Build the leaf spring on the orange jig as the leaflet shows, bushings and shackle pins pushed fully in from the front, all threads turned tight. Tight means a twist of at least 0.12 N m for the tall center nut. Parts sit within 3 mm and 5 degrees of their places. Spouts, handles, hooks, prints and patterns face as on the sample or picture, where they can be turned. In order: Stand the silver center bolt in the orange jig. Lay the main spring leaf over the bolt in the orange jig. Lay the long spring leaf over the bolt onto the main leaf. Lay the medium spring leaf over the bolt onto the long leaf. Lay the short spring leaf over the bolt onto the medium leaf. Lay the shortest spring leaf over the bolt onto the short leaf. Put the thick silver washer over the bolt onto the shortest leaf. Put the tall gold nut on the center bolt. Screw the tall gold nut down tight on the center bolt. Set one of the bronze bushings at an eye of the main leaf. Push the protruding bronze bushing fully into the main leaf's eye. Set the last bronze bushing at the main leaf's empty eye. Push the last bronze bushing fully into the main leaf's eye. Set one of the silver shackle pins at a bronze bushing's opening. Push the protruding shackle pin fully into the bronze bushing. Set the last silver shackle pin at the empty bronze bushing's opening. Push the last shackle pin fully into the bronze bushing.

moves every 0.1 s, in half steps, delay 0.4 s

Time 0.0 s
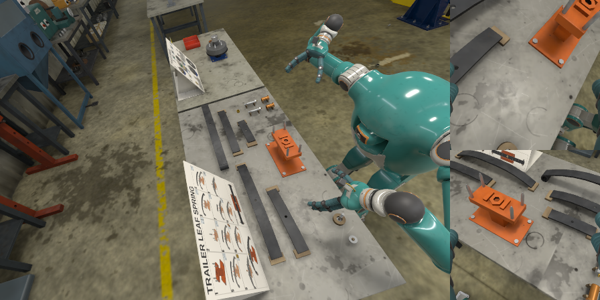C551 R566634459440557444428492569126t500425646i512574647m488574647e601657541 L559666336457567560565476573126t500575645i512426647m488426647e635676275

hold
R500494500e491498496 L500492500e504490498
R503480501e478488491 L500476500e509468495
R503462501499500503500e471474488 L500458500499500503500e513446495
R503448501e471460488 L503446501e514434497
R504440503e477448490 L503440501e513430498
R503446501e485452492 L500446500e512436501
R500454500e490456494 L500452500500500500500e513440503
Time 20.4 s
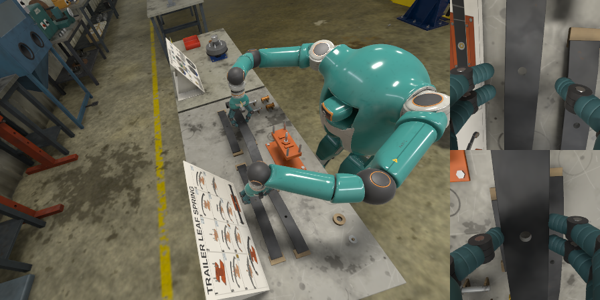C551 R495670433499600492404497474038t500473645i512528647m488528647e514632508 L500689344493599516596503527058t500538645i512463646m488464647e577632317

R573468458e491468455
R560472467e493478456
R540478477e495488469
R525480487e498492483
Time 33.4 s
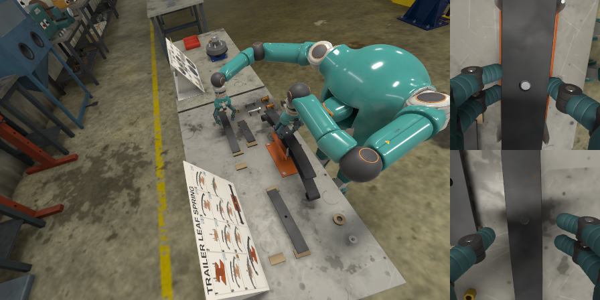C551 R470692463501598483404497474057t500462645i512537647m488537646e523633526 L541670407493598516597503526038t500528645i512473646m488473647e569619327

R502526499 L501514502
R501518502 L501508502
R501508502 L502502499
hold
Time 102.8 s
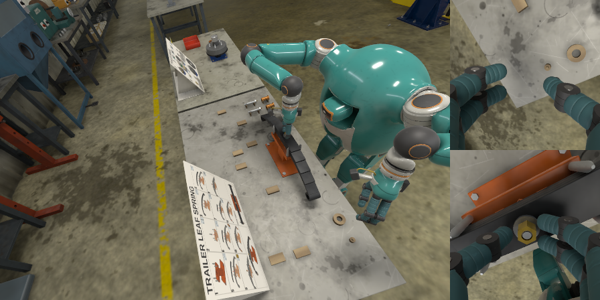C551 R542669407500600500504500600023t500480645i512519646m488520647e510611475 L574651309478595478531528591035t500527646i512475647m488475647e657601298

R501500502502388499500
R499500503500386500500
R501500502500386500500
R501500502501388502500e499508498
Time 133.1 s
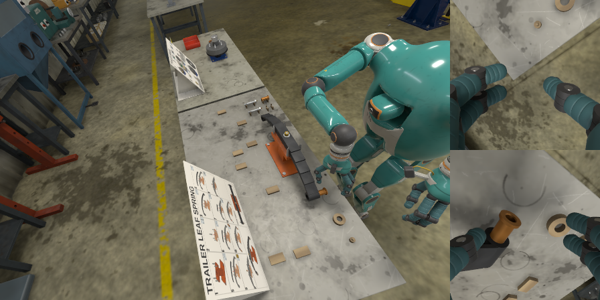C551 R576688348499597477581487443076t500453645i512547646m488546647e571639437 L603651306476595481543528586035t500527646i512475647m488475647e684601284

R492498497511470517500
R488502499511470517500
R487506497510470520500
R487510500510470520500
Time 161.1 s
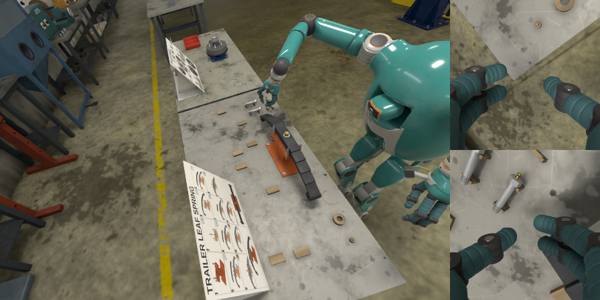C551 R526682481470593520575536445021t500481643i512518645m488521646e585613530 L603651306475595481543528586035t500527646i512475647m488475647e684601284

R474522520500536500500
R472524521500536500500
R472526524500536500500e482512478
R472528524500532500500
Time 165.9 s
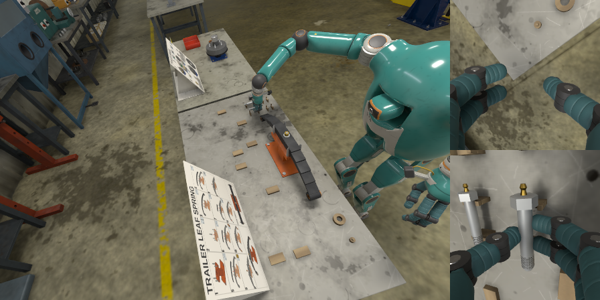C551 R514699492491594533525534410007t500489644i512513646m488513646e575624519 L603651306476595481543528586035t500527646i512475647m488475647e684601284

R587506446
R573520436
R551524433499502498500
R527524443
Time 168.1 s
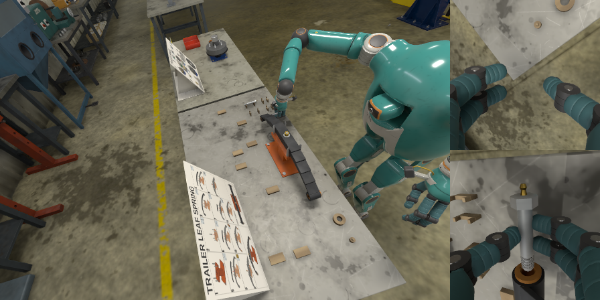C551 R542698471492594533526534410007t500489644i512513646m488513646e575622518 L603651307476595481543528586035t500527646i512475647m488475647e684601284

R489500497
R487498496
R482498496
R479498495
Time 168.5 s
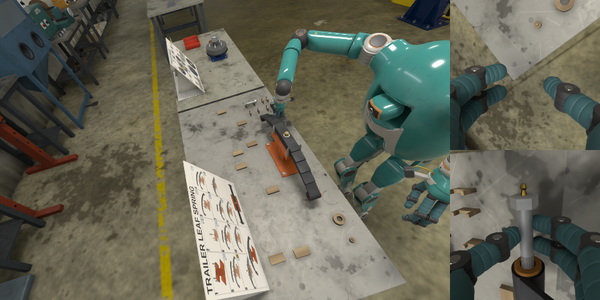C551 R540698471493594534526534410007t500489644i512513646m488513646e574623517 L603651307475595481543528586035t500527646i512475647m488475647e684601284

R481498494
R484498495
R484498495
hold
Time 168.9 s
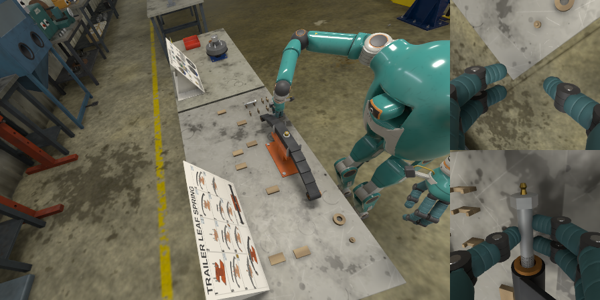C551 R539699471493594534526534410007t500489644i512513646m488513646e573623516 L603651307475595481543528586035t500527646i512475647m488475647e684601284

hold
hold
R496498497t500519491i500483493m500484493
R502498499500500500500t500503499i500497499m500497499
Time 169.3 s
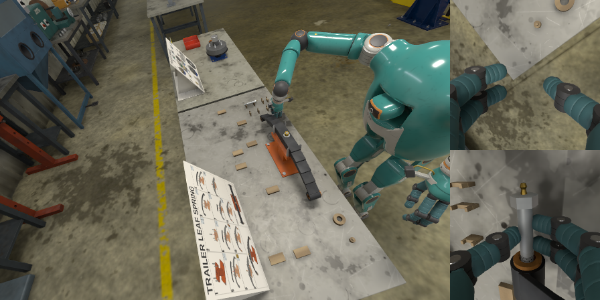C551 R537699470493594534526534410007t500489644i512513646m488513646e573623516 L603651307475595481543528586035t500527646i512475647m488475647e684601284

R503500501t500499500i500501500m500501500
R503498501
R504494498t500500499i500501500m500501500
R507486496t500498499i500502499m500502499
R507486496500492500500t500489500i500510500m500510500
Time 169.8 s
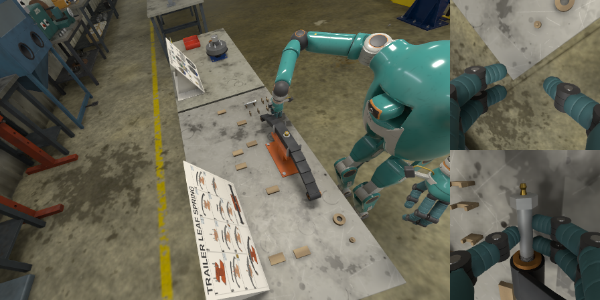C551 R537698470493594534526534410008t500488645i512513647m488513646e573623516 L603651307475595481543528586035t500527646i512475647m488475647e684600284

R507490496500484500500t500480501i500518500m500518500e505486504
R505494497500476500500t500475501i500524500m500524501
R504494500501470502500t500477500i500523500m500522500
R504500503501466502500i500515500m500515500
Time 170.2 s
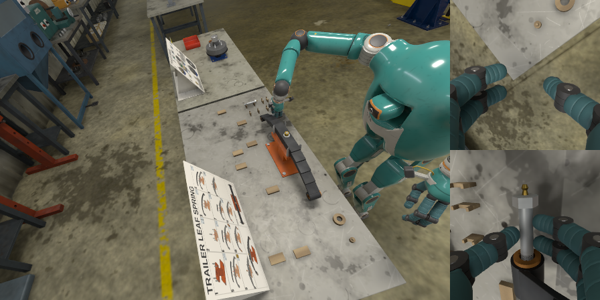C551 R538697470493594534526535410012t500486645i512515647m488515646e573623516 L603651306476595481543528586035t500527646i512475647m488475647e684601284

R503500501500464500500t500492500
R503500501500462500500
R503500501500462500500
R503500501500464500500
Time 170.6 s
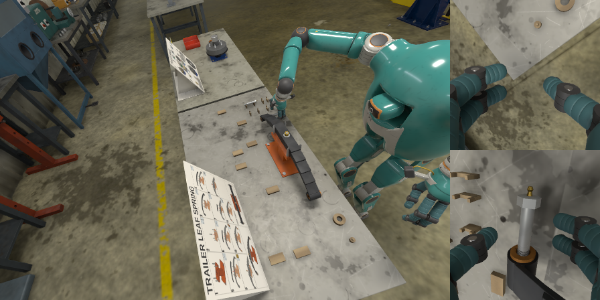C551 R539695469487594533541535416060t500461646i512538647m488538647e574620518 L603651306476595481543528586035t500527646i512475647m488475647e684600284

R503500501499464503500
R504500503499462503500
R505500504500462500500
R505498504500464500500
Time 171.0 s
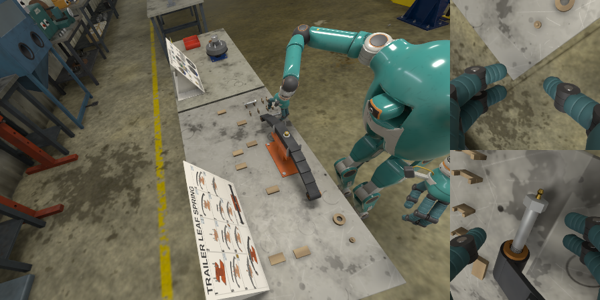C551 R540695469478594527562535430075t500453646i512545647m488545647e577619521 L603651306476595481543528586035t500527646i512475647m488475647e684600284

R505498502500464500500
R506498504501462502500
R507498505501462502500e524484521
R507498505500464500500
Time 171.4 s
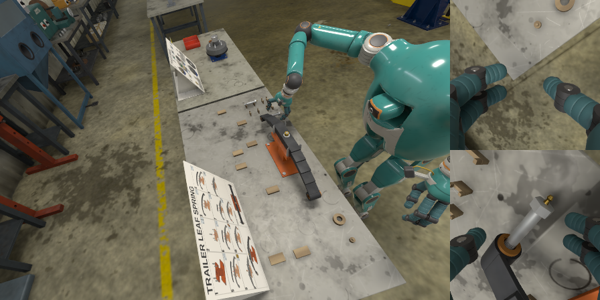C551 R540695470470593520579536450075t500453646i512545647m488545647e581618526 L603651307475595481543528586035t500527646i512475647m488475647e684600284

R507496505498464501500
R508502507500464500500
R505498506500462500500
R505498506500462500500
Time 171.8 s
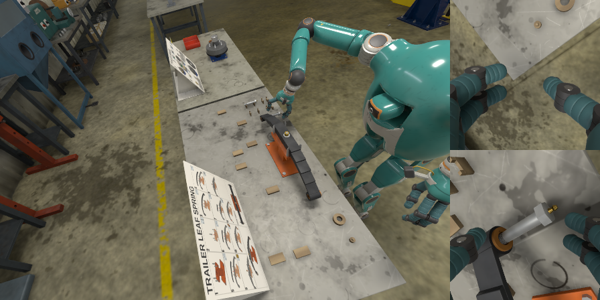C551 R542695470465593511589537473075t500453646i512545647m488545647e586616531 L603651306476595481543528586035t500527646i512475647m488475647e684600284

R505498506499464503500
R502498504499468503500
R496498502500472500500
R491500500500480500500
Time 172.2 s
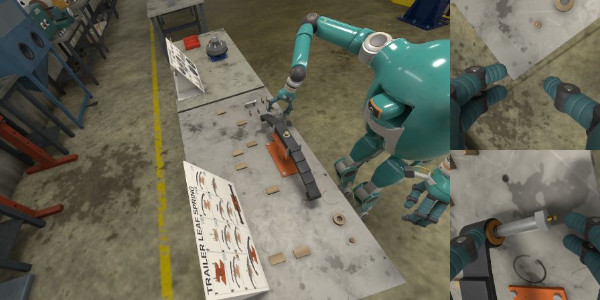C551 R543695471463593501593537498075t500453646i512545647m488545647e591613536 L603651306476595481543528586035t500527646i512475647m488475647e684600284

R490500498500488500500
R493500499
hold
hold
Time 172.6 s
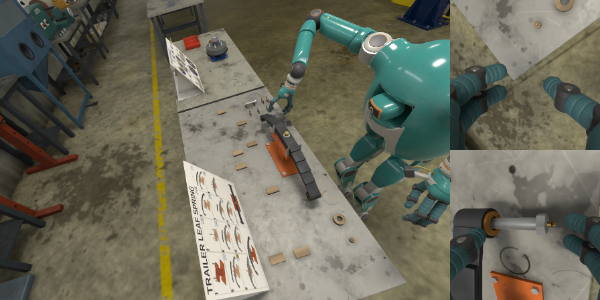C551 R543694472463593492590538521075t500453646i512545647m488545647e596612539 L603651307475595481543528586035t500527646i512475647m488475647e684600284

hold
R496504500
R490508498500498500500
R483506498
R479500495
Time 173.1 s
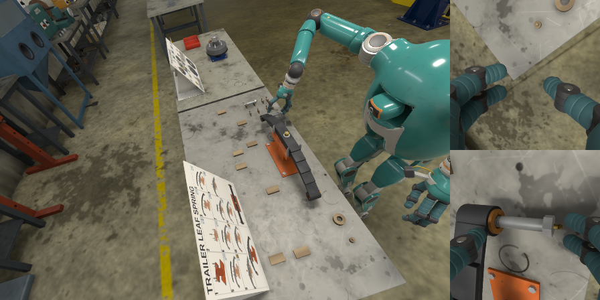C551 R542694471464593489589538526075t500453646i512545647m488545647e596612539 L603651306475595481543528586035t500527646i512475647m488475647e684600284

R478494493
R477492494
R474492493
R471492492i500494500m500494500
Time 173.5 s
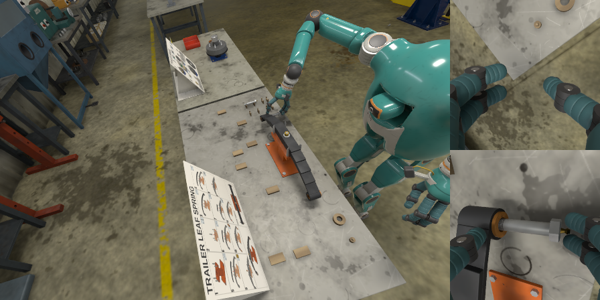C551 R539695471464593489589538526075t500453646i512545647m488545647e595613538 L603651307476595481543528586035t500527646i512475647m488475647e684600284

R468492490i500490500m500490501
R463492490i500487500m500486501
R461494489i500484501m500484501
R458496488i500482501m500482501e480500483
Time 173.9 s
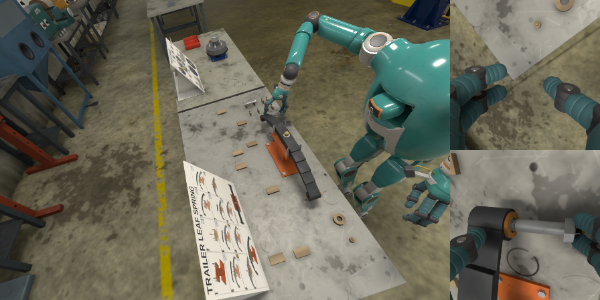C551 R536694470465593490589536526084t500453646i512555646m488555646e593613537 L603651307475595481543528586035t500527646i512475647m488475647e684600284

R461498489i500481501m500480501
R462498488i500479500m500478501
R463496490498500505500i500479500m500478500
R466498491i500480500m500479500
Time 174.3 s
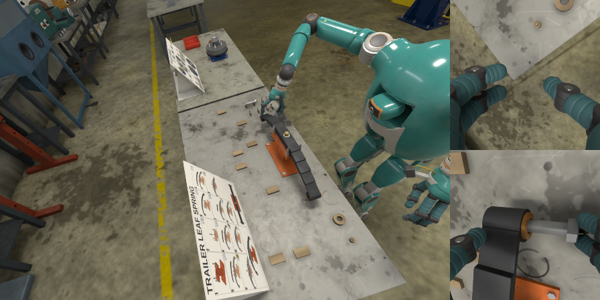C551 R531694469466593490590536526085t500453646i512556646m488556646e590614535 L603651307475595481543529586035t500527646i512475647m488475647e684600284

R469498491i500482500m500481500
R470496490m500483499
R473496491
R471496492i500484499m500483499
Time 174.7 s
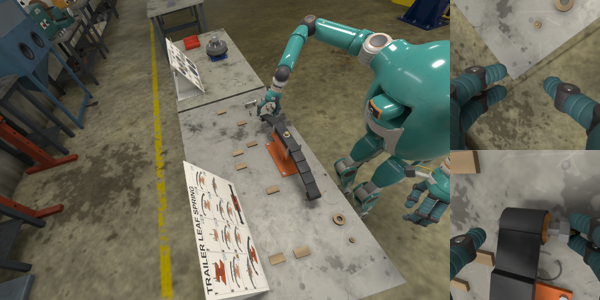C551 R526694467466593490590536527078t500453646i512548646m488548646e587615532 L603651307475595481543529586035t500527646i512475647m488475647e684601284

hold
Rm500480499
Ri500481499
Rm500479499
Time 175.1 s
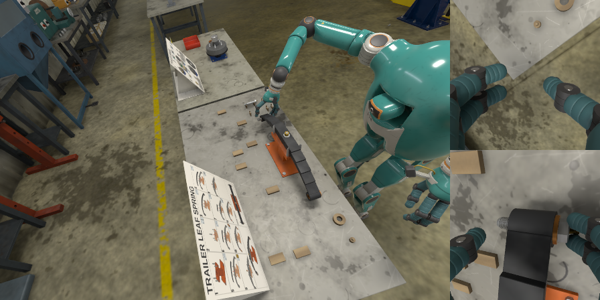C551 R524694467467594490590535527078t500453646i512548646m488548646e585615530 L603651307475595481543529586035t500527646i512475647m488475647e684601284

Ri500480499m500478499
R484496495
R495496498i500479499m500477499
R507496501m500477499
R515496503i500481499
R518494504i500485499
R517494502i500491499m500488499
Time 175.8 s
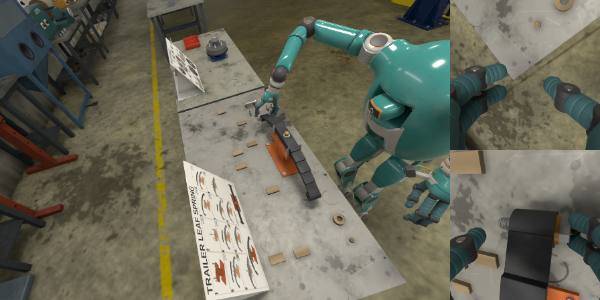C551 R524694467467594490590535527078t500453646i512548646m488549646e585615530 L603651307475595481543528586035t500527646i512475647m488475647e684601284

R518496504499502503500i500497499m500495499
R518498509500506500500i500506501m500501500
R516498514500514500500i500514501m500512501
R513494520500522500500i500514501m500515501
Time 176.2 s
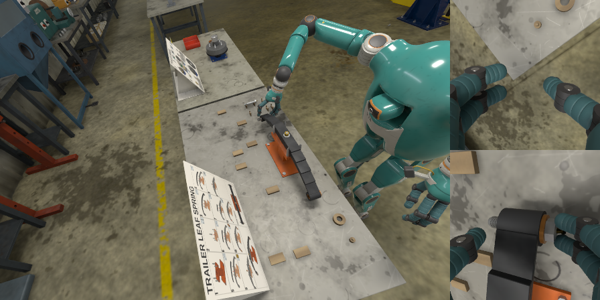C551 R528694468465593490589537527064t500453646i512534646m488534647e588615533 L603651307475595481543528586035t500527646i512475647m488475647e684601284

R509494527499528498500i500510500m500513500
R503492532499534498500m500508500
R499492537500536500500
R493492539500536500500
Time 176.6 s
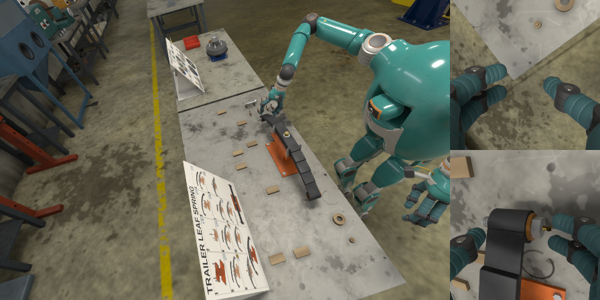C551 R531693470463593491590538522064t500453646i512536647m488532646e590614535 L603651306476595481543528586035t500527646i512475647m488475647e684601284

R487492540499536498500
R483492542499538498500t500504500i500496500m500496500
R479494542500538500500t500512500i500488500m500488500e496494497
R475498542500536500500i500488500e495494496
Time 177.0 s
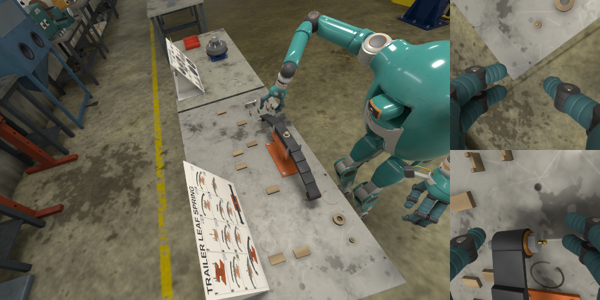C551 R532692477463593500593537500075t500453646i512545647m488545647e593613536 L603651306476595481543528586035t500527646i512475647m488475647e684601284

R472498541500536500500t500511500i500488500m500488500
R471500540500536500500t500512500i500488500m500488500
R470502538500536500500t500506500i500496500m500496500
R469502536500536500500t500510497i500492498m500492498
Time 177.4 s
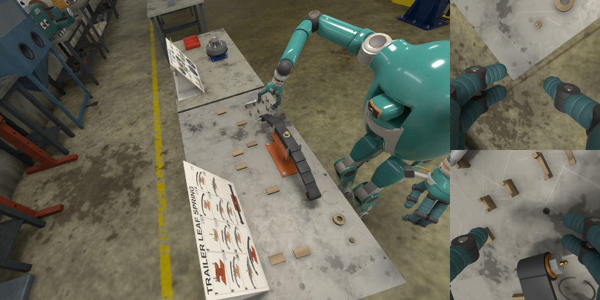C551 R529690486465593509590536474067t500457646i512541647m488541647e593612537 L603651307476595481543528586035t500527646i512475647m488475647e684601284

R468502534500536500500t500504500i500496500m500496500
R469502532500536500500t500509498i500493499m500493499
R471502531500536500500t500519494i500485496m500485496
R472504528498536501500t500503500i500497500m500497500
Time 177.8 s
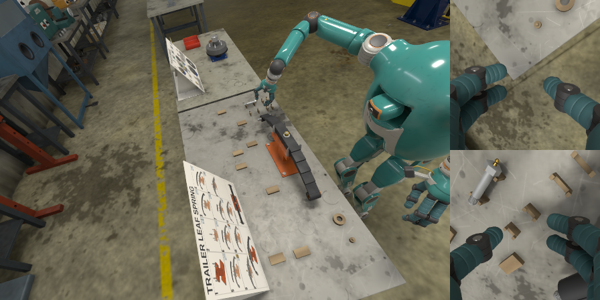C551 R522690494469593518580536451040t500471646i512528647m488528647e591613535 L603651306475595481543528586035t500527646i512475647m488475647e684601284

R473506525500536500500t500494502i500503501m500503501
R474506524500536500500
R477506521500536500500i500504501
R481508519500536500500
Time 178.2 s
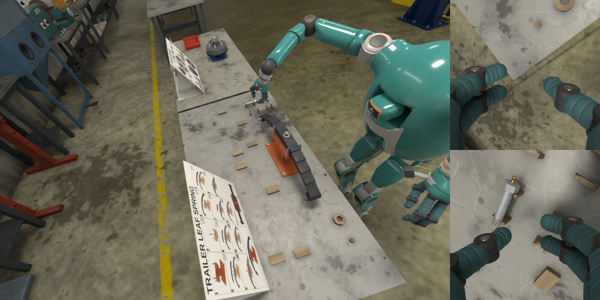C551 R516691502475594525564535432021t500482643i512520645m488520645e587615532 L603651306476595481543528586035t500527646i512475647m488475647e684601284

R486510516500532500500
R489512514500526500500e484506481
R492514511500516500500
R495514507500508500500
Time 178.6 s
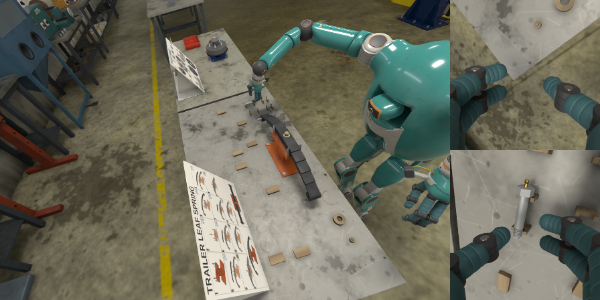C551 R510692507484594531543535417028t500477645i512522646m488522646e582618527 L603651306475595481543528586035t500527646i512475647m488475647e684601284

R500512504
hold
hold
hold
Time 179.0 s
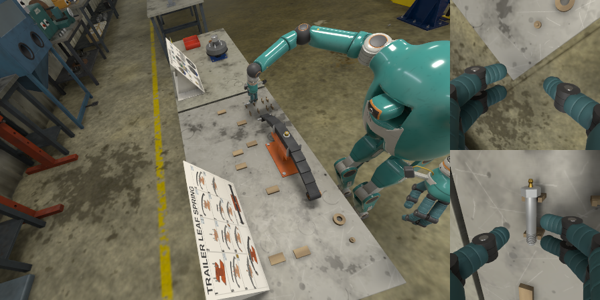C551 R508695510490594533526535410029t500476645i512522646m488523646e578620523 L603651307476595481543528586035t500527646i512475647m488475647e684601284

R499512498
R499524498
R498534501
R496538505
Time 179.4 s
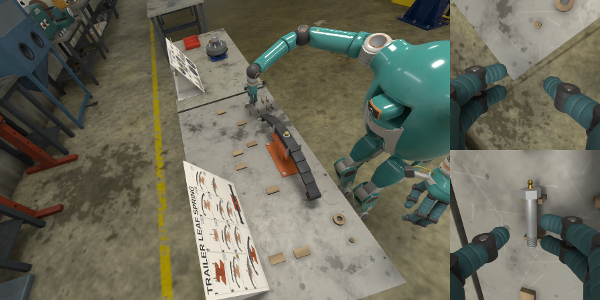C551 R508696510491594533525534410029t500476645i512522646m488523646e578621523 L603651307475595481543528586035t500527646i512475647m488475647e684601284

R496534506
R497526508
R499514507
hold
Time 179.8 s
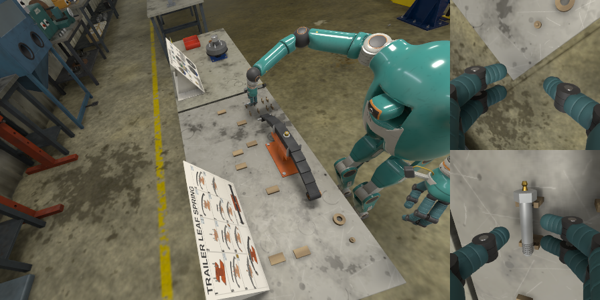C551 R507702510491594533525534410029t500476645i512522646m488523646e577623522 L603651306475595481543528586035t500527646i512475647m488475647e684601284

hold
Rt500503500i500497500m500497500
Rt500504500i500496500m500496500
Ri500496500m500496500
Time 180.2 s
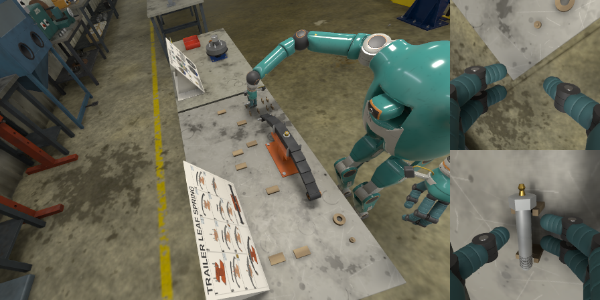C551 R507707512491594533525534410029t500476645i512522646m488523646e577626521 L603651307475595481543528586035t500527646i512475647m488475647e684601284

Rt500504500i500496500m500496500
Rt500504500i500496500m500496500
Rt500504500i500496500m500496500
Rt500504500i500496500m500496500
Rt500504500i500496500m500496500
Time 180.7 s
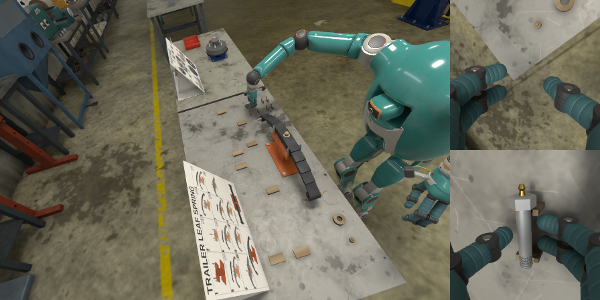C551 R507706512491594533525534410022t500480645i512519646m488519646e577625522 L603651306475595481543528586035t500527646i512475647m488475647e684601284

Rt500504500i500496500m500496500
Rt500499500i500495500m500498500
Rt500511495i500492497m500492497
Rt500524488i500483492m500483492
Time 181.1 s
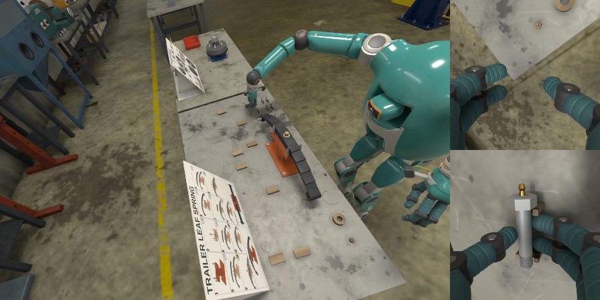C551 R507706512491594533525534410013t500485645i512515646m488515646e577625522 L603651306475595481543528586035t500527646i512475647m488475647e684601284

Rt500532480i500476486m500476487
Rt500530481i500476487m500476487
Rt500530481i500475487m500475487
hold
Rt500529482
